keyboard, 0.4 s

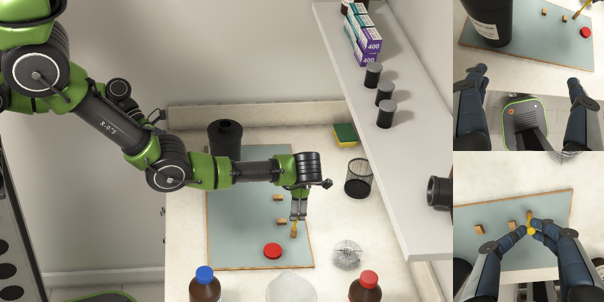R 197 1200 1152, 0 100 0, 0 0 -100, 5, tips 0 -10 145, 12 11 147, -12 13 146. L -155 1162 1342, 64 77 -7, 9 -16 -98, 126, tips 0 75 145, 12 -74 147, -12 -74 147. Base. Camera 1304, 0 65 76, 100 -1 0

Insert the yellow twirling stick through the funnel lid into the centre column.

R> a13 r54 w20 x5
